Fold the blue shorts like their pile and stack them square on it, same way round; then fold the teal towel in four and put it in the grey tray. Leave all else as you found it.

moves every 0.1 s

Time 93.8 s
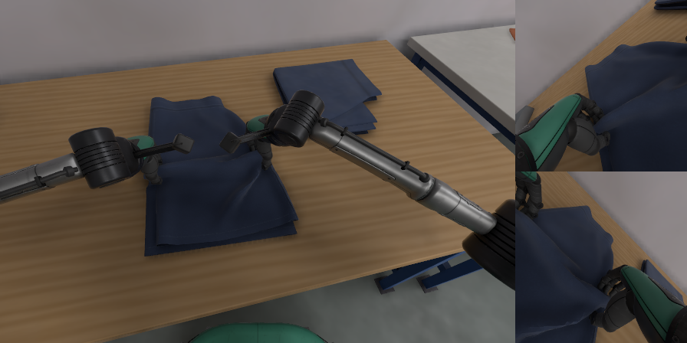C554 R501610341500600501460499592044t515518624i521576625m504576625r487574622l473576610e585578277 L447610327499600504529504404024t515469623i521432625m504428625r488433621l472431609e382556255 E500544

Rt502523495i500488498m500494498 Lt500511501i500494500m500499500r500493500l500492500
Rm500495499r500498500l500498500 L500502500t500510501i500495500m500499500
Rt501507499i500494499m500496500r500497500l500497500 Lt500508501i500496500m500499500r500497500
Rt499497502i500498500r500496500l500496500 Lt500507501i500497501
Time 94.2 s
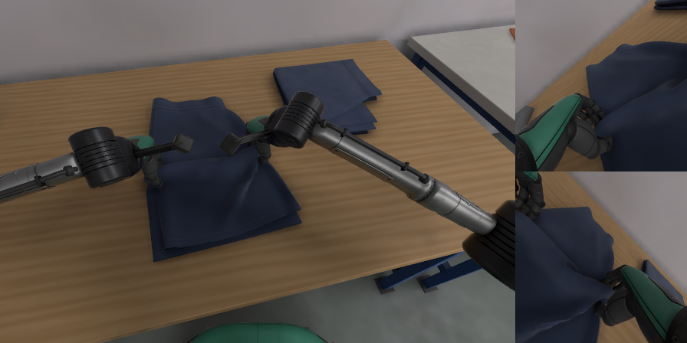C554 R500610341499600501460498592016t517538620i521567624m504570624r487570622l472572610e585578277 L447610327499600504529504404036t515478624i521426625m504427625r488426622l472424609e382556255 E500544

Rt499494503i500499501r500496500l500496500 Lt500503501i500499501m500500501r500501500l500501500
Rt499494502i500500501r500498500l500498500 Lt500499500r500505500l500505500
Rt499491502i500502501m500501501r500502500l500502500 Lt501489498i500505499m500502499
Rt499489502i500503501m500502501r500505500l500505500 Lt501481496i500509498m500505499r500504500l500504500
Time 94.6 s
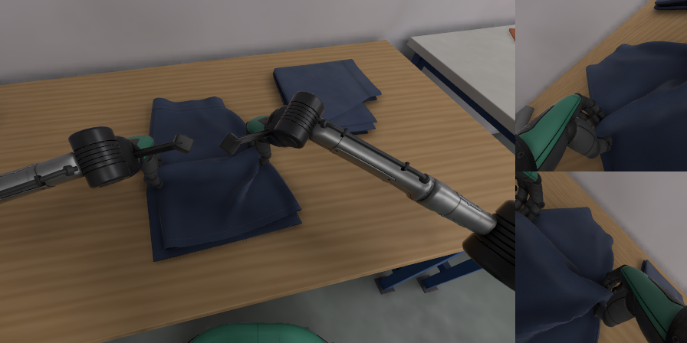C554 R500610341499600502460498592021t515533623i521568625m504569625r487567622l472569610e585578277 L447610327499600503529503404036t515477624i521426626m504427625r487430622l472427609e382556255 E500544

Rt500489502i500504501r500505500 Lt501481496i500510498l500502500
Rt500490501 Lt501488498m500505500r500502500l500502500
Rt500491501i500504500 Lt500498500i500503500r500503500l500504500
Rt500492501 Lt499503501i500501500r500504500l500504500
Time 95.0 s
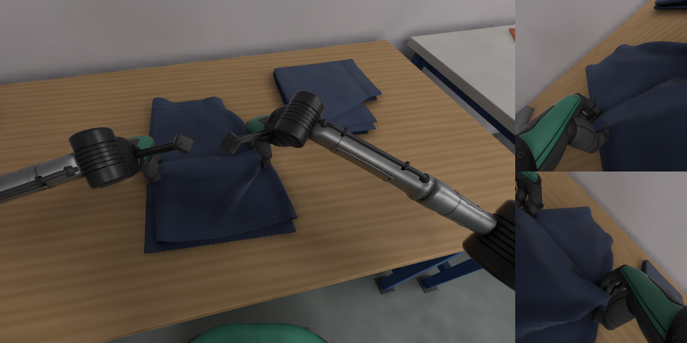C554 R500610341499600501460498592032t515524624i521570625m504571625r487572622l472573610e585578277 L447610327499600504529504404015t516462622i521434624m504431625r487433622l472431609e382556255 E500544

Rt500496501i500501500m500499500r500498500 Lt499504502i500500501m500503500r500504500l500504500
Rt500503500i500497500r500494500l500494499 Lt499504501r500502500l500501500
Rt501512498i500493499m500497499 Lt499507502i500498501m500501500r500498500l500498500
Rt502520495i499489497m500495498 Lt499509501i500497500r500495500l501495500
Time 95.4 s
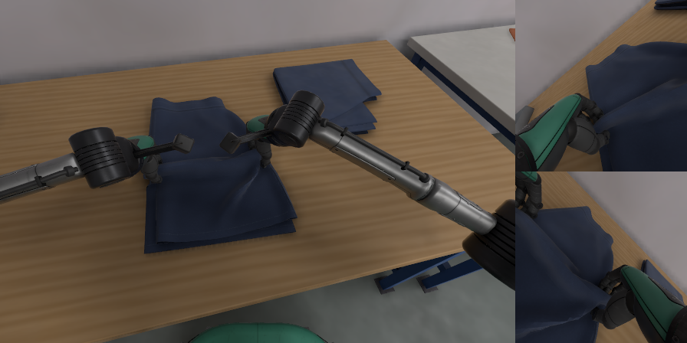C554 R501610341499600501460499592029t515525624i521569625m504570625r487567622l472569609e585578277 L447610327499600504529504404019t515467623i521434625m504431625r487435622l472433609e382556255 E500544

Rm500495498r500497500l500498500 Lt500509501i500497500m500500501
Rt501510498i500493499m500496500r500497500l500498500 Lt500508501i500497500
Rt500499501i500498501m500499501r500497500l500497500 Lt500507501l500499500
Rt499495502i500499501r500497500
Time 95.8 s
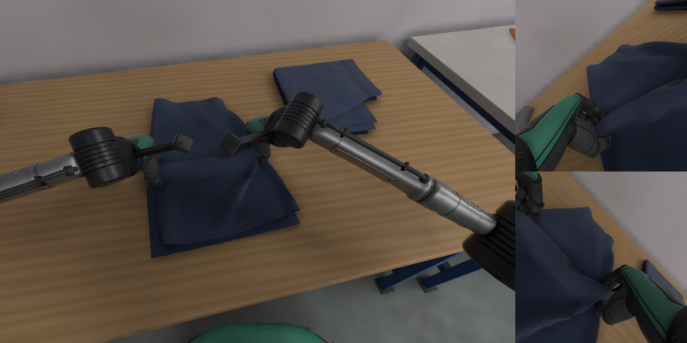C554 R500610341499600502460498592011t516538621i521563624m504566624r487563622l472565609e585578277 L447610327499600504529504404029t515475624i521431625m504431626r487431622l473429609e382556255 E500544

Rt499495502m500499501r500497500l500497500 Lm500501500
Rt499495501r500497500l500497500 Lt500503501
Rt499496501
Rl500498500 Li500500501
Rt500496502i500500501r500499500
Lm500500499
hold
